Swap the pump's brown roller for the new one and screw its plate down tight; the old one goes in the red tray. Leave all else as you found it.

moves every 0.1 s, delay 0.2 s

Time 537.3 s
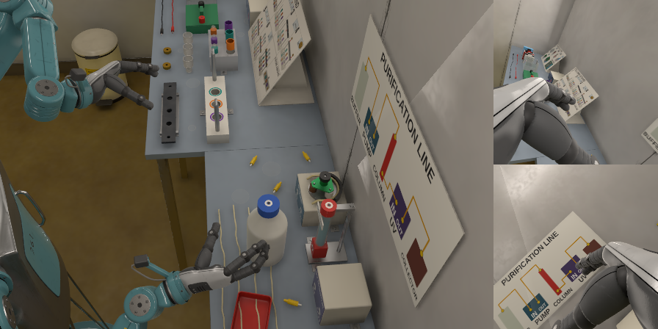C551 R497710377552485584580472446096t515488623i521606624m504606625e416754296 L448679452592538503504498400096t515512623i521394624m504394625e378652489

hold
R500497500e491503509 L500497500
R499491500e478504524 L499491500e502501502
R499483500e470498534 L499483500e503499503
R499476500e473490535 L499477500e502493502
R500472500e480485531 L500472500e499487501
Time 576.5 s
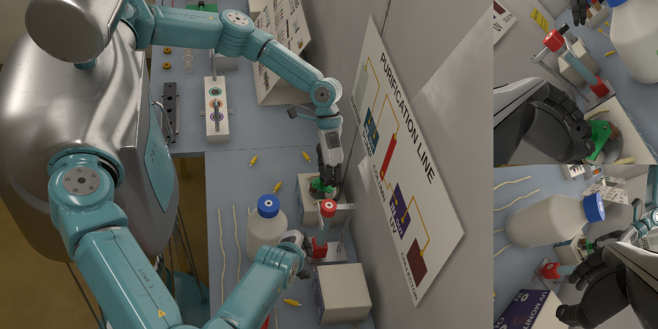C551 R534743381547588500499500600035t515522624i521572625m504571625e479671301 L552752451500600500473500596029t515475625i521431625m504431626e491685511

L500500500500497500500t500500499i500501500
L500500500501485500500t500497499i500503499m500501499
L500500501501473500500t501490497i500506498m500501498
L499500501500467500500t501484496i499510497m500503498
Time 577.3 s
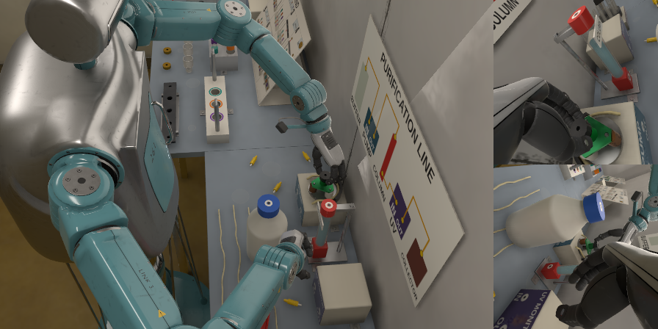C551 R534744381547588500499500600035t515522624i521572625m504571625e479671301 L552752451500600501430499571022t515471624i521434626m504434625e489682517

L500500499500455500500
L501500500500448500500
L501500500500444500500e507517466
L501500500500442500500
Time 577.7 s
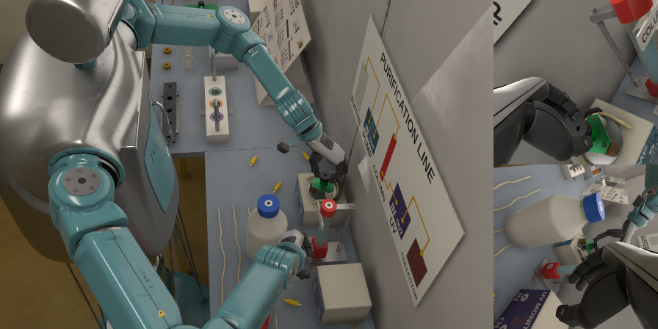C551 R534743381547588500499500600035t515522624i521572625m504571625e479671301 L552752450500600500402500521022t515471624i521434626m504435625e488687516

L501500500500442500500
L501500500501442500500e509508444
L501500500501442500500
L500500500501449500500e506495445
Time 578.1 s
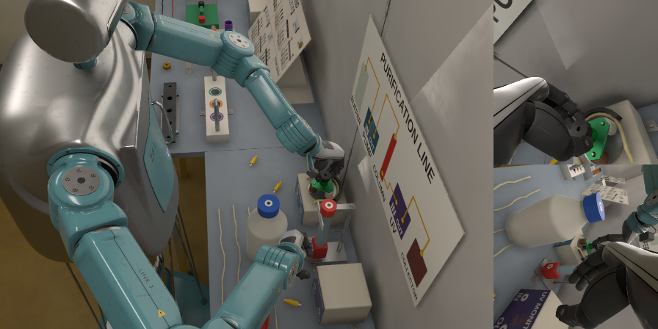C551 R534743381547588500499500600035t515522624i521572625m504571625e479671301 L553752450500600499418499443022t515472624i521434626m504436625e491694500

L500500500500470500500
hold
L500500500500499500500
hold
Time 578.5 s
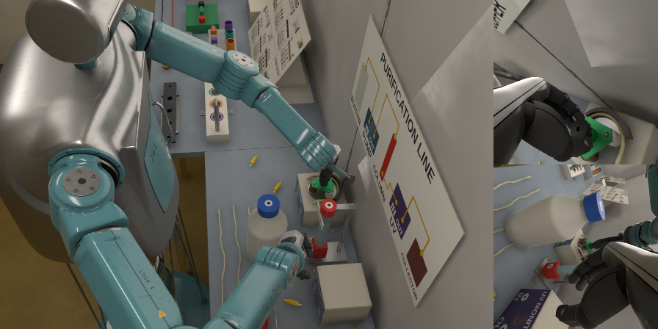C551 R534744381547588500499500600035t515522624i521572625m504571625e479671301 L553752450500600500463500407022t515472624i521435626m504436625e493693479

L500500500
Lt502486496i499509497m500504499
Lt501494499i500504499m500502500
L500500500500501500500t500501500i500499500m500499500
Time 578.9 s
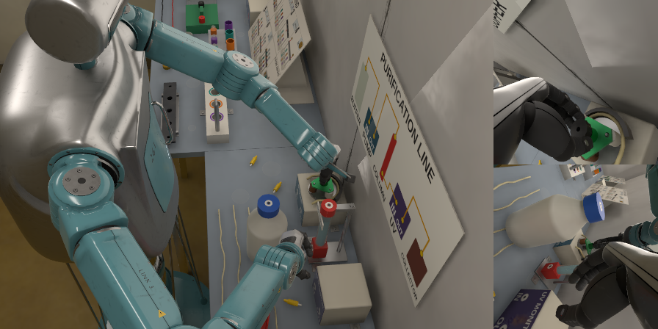C551 R534743381547588500499500600035t515522624i521572625m504571625e479671301 L553752450500600500463500407022t515472624i521435626m504436625e493693479

L500500500500517500500
L500500500500539500500t500502500i500498500m500498500
L499500500500553500500t500502500i500498500m500498500e496497557
L499500500500557500500t500504500i500496500m500496500
L499500500500558500500t500505500i500496500m500495500
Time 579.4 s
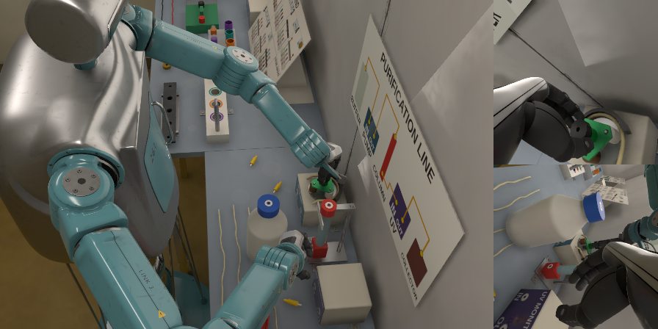C551 R534744381547588500499500600035t515522624i521572625m504571625e479671301 L553752450500600500448500414025t515474624i521433626m504434625e493694487

L499500500499558501500t500503500e490485549
L499500501499557501500
L499500501499556500500
L500500500499550500500e500476519
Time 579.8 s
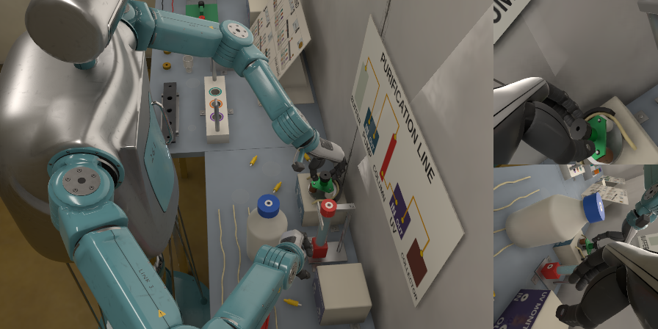C551 R534743381547588500499500600035t515522624i521572625m504571625e479671301 L552752450500600501401500489035t515479624i521429626m504429625e490689509

L502499500499540500500
L502498501499534500500
L502499501499532500500
L502499502500531500500
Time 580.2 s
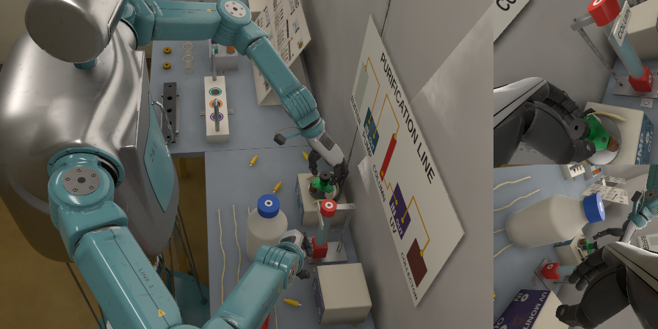C551 R534744381547588500499500600035t515522624i521572625m504571625e479671301 L552752450500600501414499552035t515479624i521428626m504428625e489681517

L501499500500532500500
L500500499500533500500
L500500499499527499500e502516484
L499500499499515500500
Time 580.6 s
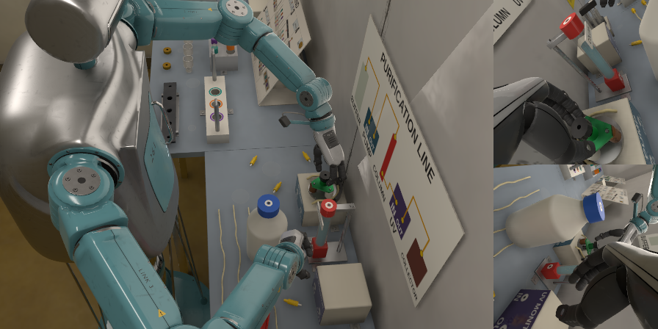C551 R534743381547588500499500600035t515522624i521572625m504571625e479671301 L552752451500600501451499587035t515479624i521428626m504428625e490681515

hold
hold
hold
Lt500497500i500504500m501502500
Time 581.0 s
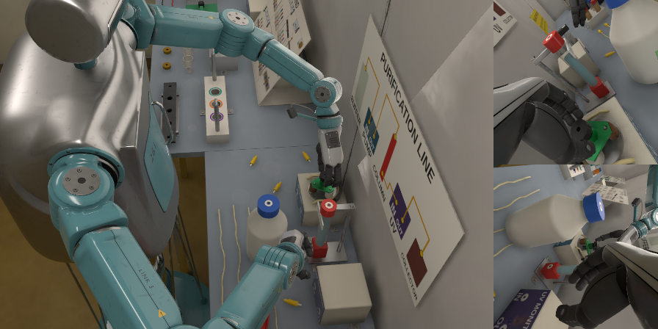C551 R534743381547588500499500600035t515522624i521572625m504571625e479671301 L552752451500600500474500597035t515479624i521428626m504428625e491685511

L501500501500499499500t500494500i500506500m501505500
Li500506500
L500500500500499500500t500495500i500507500m500505500
Lt500496500i500501499m500505500
L500500500500496500500t500501500m500505500
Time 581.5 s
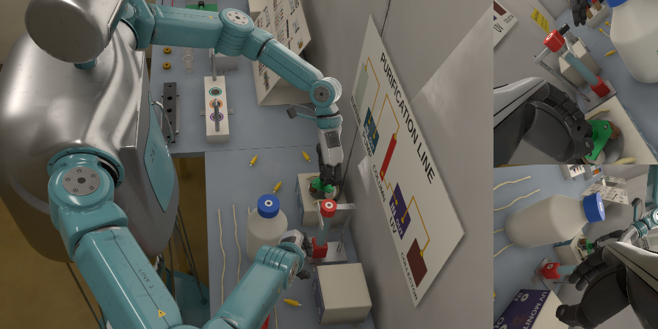C551 R534743381547588500499500600035t515522624i521572625m504571625e479671301 L552752451501600500473500596027t515474624i522432626m504432625e491685511

L500500501501485500500t500499500i499505499m500501500
L500500501501473500500t501492498i499509499m500501499
L499500501500467500500t502486497i499512498m500503498
L499501500499466500500t502483495i499513496m500505497e497493512
